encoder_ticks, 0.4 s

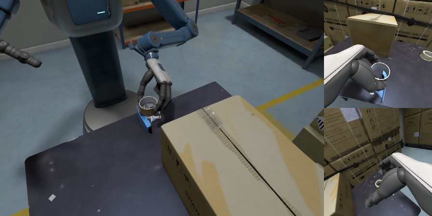R joints 27 45 -6 144 29 -96 104, 654 -290 1208, 63 52 -58, 66 -75 4, 136, tips 21 -15 175, 30 148 177, 6 149 178, -18 150 173, -40 147 146. L joints 9 40 -40 136 0 -73 101, 585 100 878, 32 -55 -77, -87 -49 -2, 74, tips 21 -19 177, 33 -114 178, 9 -114 178, -14 -61 79, -31 -60 72. Torso joints 394. Camera 1172 -102 1521, -61 28 -74, 43 90 -1
2360,2562,1983,3687,2376,955,3230,136,21,-15,175,30,148,177,6,149,178,-18,150,173,-40,147,146,2153,2500,1588,3598,2045,1213,3194,74,21,-19,177,33,-114,178,9,-114,178,-14,-61,79,-31,-60,72,394

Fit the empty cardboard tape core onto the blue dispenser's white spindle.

2363,2562,1981,3686,2375,953,3230,136,21,-15,175,30,148,177,6,149,178,-18,150,173,-40,147,146,2103,2544,1602,3608,2039,1263,3210,59,23,-34,176,33,-106,177,9,-106,176,-14,-62,79,-31,-59,73,394
